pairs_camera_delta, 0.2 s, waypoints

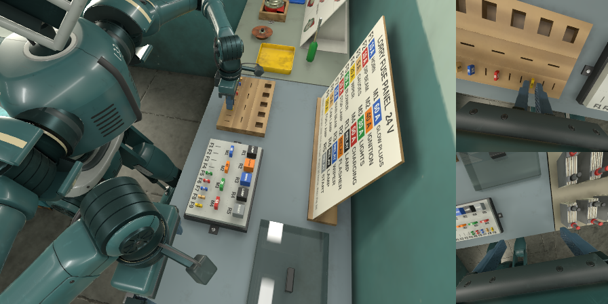R -103 182 454, 2 57 82, -21 81 -55, 110. L 8 -160 929, 1 57 82, -22 80 -55, 14. Base. Camera 726, -2 -57 -82

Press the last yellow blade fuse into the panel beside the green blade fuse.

R: position x=+0 y=+0 z=+0 | L: position x=+0 y=+2 z=+3 | base forward=+0 left=+0 turn_left=+0.0
